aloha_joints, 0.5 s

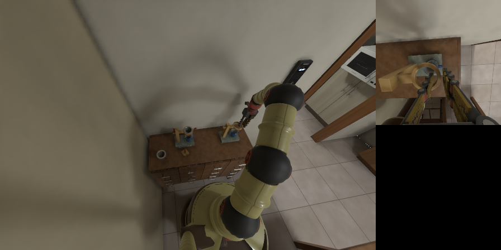R joints 31 37 22 75 3 46 146, 615 -335 184, 0 4 -100, 2 -100 -4, 25. Torso joints 398. Camera 53 178 1021, 59 -6 -81, -11 -99 0
[0.536, 0.648, 0.386, 1.314, 0.047, 0.809, 2.556, 0.19, 0.398]

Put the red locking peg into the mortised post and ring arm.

[0.535, 0.602, 0.371, 1.330, 0.045, 0.852, 2.559, 0.19, 0.398]
